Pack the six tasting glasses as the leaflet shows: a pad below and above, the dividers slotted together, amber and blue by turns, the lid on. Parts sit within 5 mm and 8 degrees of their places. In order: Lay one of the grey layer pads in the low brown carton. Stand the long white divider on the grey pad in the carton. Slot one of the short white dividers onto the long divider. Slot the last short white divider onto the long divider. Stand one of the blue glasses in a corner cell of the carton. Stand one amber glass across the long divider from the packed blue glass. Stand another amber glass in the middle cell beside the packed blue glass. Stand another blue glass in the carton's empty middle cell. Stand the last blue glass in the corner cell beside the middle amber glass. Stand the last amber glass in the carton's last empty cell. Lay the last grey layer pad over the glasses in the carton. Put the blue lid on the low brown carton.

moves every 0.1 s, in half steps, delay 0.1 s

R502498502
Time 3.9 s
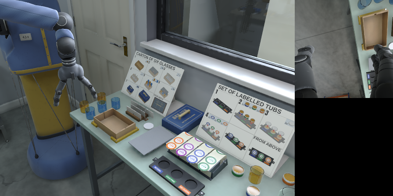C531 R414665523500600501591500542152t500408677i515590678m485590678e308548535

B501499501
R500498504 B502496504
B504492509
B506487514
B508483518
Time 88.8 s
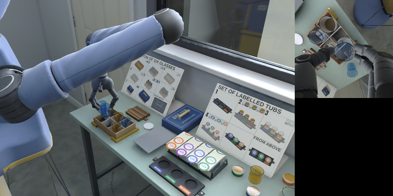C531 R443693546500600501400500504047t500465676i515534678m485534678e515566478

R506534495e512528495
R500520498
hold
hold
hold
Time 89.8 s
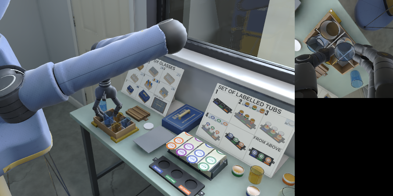C531 R446704544500600500400500504047t500465676i515534678m485534678e518575477

R496530502
R498528502e506524502
R498522500e506520499
R496512500e506512495
Re502502496
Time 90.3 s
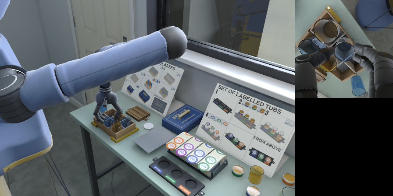C531 R446713544500600500400500504047t500465676i515534678m485534678e519582480

R498500500500500500500
hold
Rt500508498i500494499m500494499
R498498502t500503500i500498500m500498500
Rt500499500i500501500m500501500
Rt500498500i500502500m500502500
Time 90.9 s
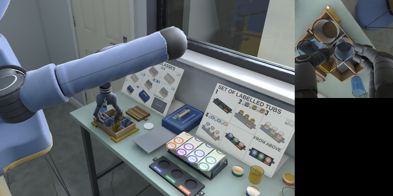C531 R446713544500600500400500504049t500464677i515535678m485535678e519582480

Rt500497500i500503500m500503500
Rt500496500i500504500m500504500
Rt500495500i500506500m500504500
Ri500506500
R496494500t500497500i500507500m500504500
R496478500t500497500i500506500
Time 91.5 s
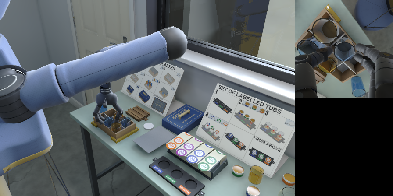C531 R446713544500600500400500504059t500458677i515540678m485540678e519582480

R498460502t500498500i500502500
R496448506i500499500
R493446511
R487462535
R479484558e480488549
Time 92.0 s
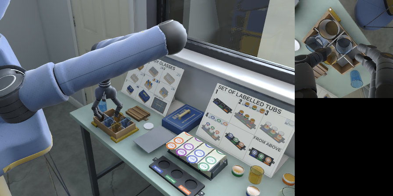C531 R446704544500600500400500504065t500456676i515544678m485542678e518574478

R469498584e474498574
R464500597e469504584
R463502603e465510587
R463502601e461512585
R464502597e461510577
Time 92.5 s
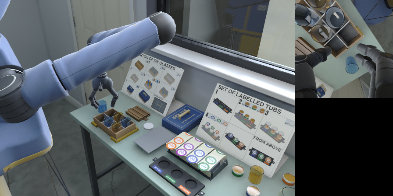C531 R438702567500600499400500504065t500456676i515544678m485543678e509573499

R466500592
R474500572
R480500550
R490500523
R496498506
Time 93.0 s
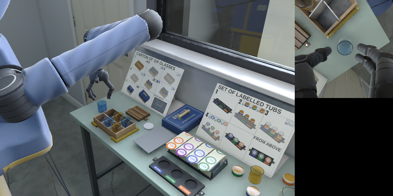C531 R430702589500600499400500504065t500456676i515544678m485543678e499575517

hold
hold
R498512500
R498526500
R498538502
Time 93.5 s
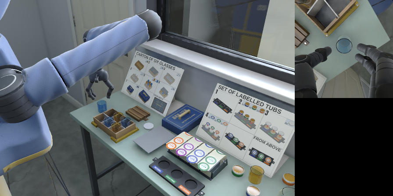C531 R430704590500600500400500504065t500456676i515544678m485543678e499576517

R498542502
R496540500e501526508
R498528500
R496514500
hold
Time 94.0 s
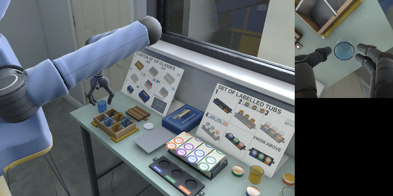C531 R430714590500600500400500504065t500456676i515544678m485543678e499583520

hold
hold
Rt500505500i500495500m500495500
R498500502
Rt500505500i500495500m500495500
Rt500505500i500495500m500495500
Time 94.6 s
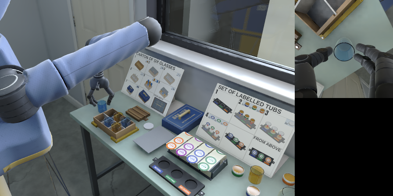C531 R430715590500600500400500504057t500460677i515540678m485539678e499584520

R498498500t500505500i500495500m500495500
Rt500505500i500495500m500495500
Rt500499500i500495500m500499500
Rt500501500i500500501
Rt500505499i500498500m500496499
Rt500510498i500496499m500494499
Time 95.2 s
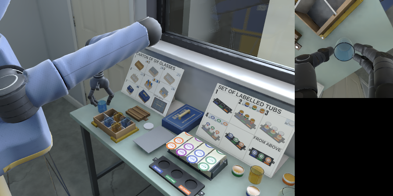C531 R430715590500600500400500504050t500463677i515535678m485535678e499584520

Rt500512497i500493498m500492498
Rt500510497
Rt500510498i500492498m500491498
hold
hold
R498480500
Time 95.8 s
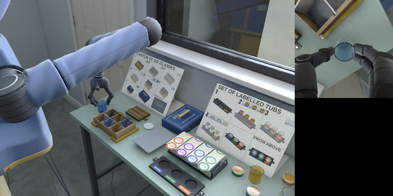C531 R430715590500600500400500504047t500465676i515534678m485535678e499584520

R498460500
R500440496
R505430490
R518440473
R532458452e527468442
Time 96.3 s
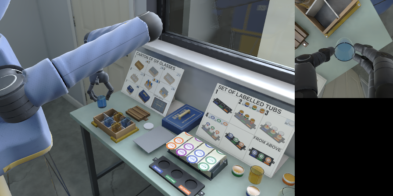C531 R430703589500600500400500504047t500465677i515534678m485535678e500576516

R548474434e538476425
R554480424e543484413
R550488430e539492419
R539498445e529500438
R523512468
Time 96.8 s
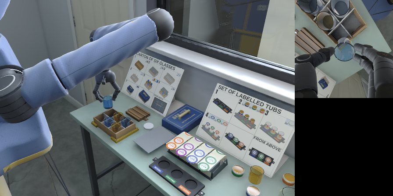C531 R443696572500600501400500504047t500465677i515534678m485535678e509570496

R509522487
R500516496
hold
R496498500
hold
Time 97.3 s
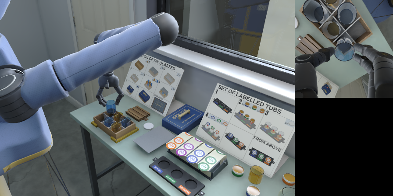C531 R447700567500600500400500504047t500465677i515534678m485535678e512572492

R498500500
R498514500
R496528500
R496538502
R498540502
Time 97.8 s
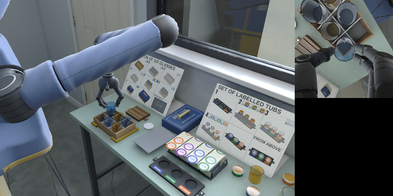C531 R447704567500600500400500504047t500465677i515534678m485535678e513575493

R498540500500502498500
R498532500e503522506
R496518500e504512500
Re502504498
hold
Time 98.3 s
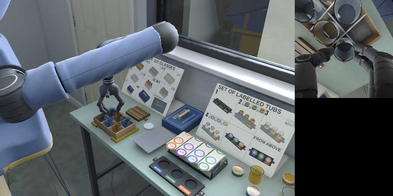C531 R447713567500600500400500505047t500465677i515534678m485534678e513581495

hold
Rt500505499i500496499m500496499
R498498500t500501500i500499500m500499500
Rt500498500i500502500m500502500
Rt500497500i500503500m500503500
Rt500496500i500504500m500504500
Rt500495500i500505500m500505500
Rm500503500
Rm500502500
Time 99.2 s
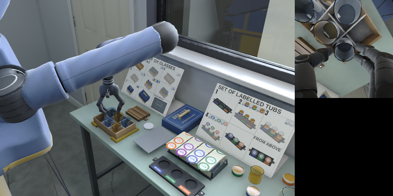C531 R447713567500600500400500505059t500458677i515540678m485540678e513581496

R498486500t500497500i500503500m500503500
R498468500i500503500
R498454500
R502444498
R515452489
R534472475e517478445
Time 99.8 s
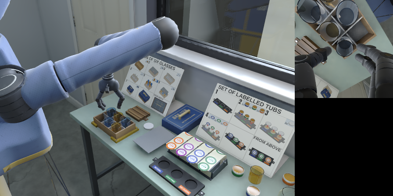C531 R447704566501600500400501505064t500456677i515543678m485543678e513575492

R556488458e524490428
R575494448e532496406
R583496443e530502400
R585496441e527502398
R583496441500500500500e520502399
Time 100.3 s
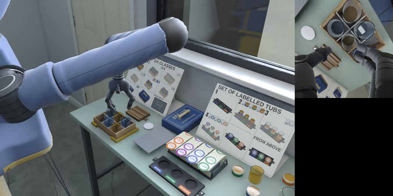C531 R465700555500600500400500505065t500456677i515543678m485543678e519572472

R583496441e516504401
R583496443e512504405
R583496441e508506408
R583496441e506508408
R583496441e503510412
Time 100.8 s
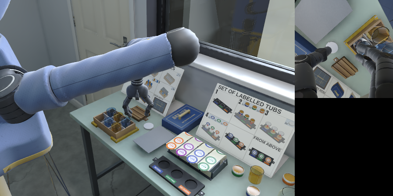C531 R486700540500600501400500505065t500456677i515543678m485543678e523572444

R583496443e499506420
R585496439e497508419
R583496441e494508425
R583494441e492506431
R583494441
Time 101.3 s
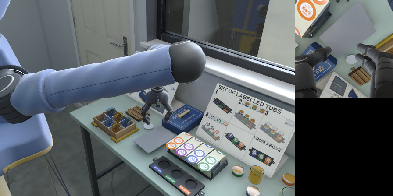C531 R513700522499600501400499505065t500456677i515543678m485543678e523574421

R585494441
R585496439
R585496441e490504451
R583496441
R585494441498498498500
